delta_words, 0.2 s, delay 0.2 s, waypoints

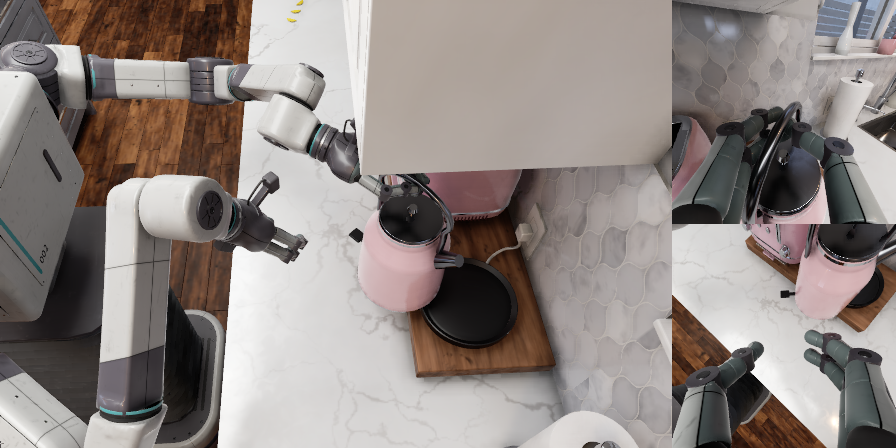R -90 661 443, 37 84 41, 73 1 -68, 44, tips 0 -31 145, 12 30 147, -12 30 147. L 126 620 507, 90 19 -40, -41 0 -91, 0, tips 0 5 144, 12 -8 148, -12 2 144. Camera 969, 0 82 57, 100 0 0

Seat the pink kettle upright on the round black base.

R left 1 close 1t500500500i500500500m500500500 L right 85 up 3 near 36 tipright 1t500479486i500524487m500513493
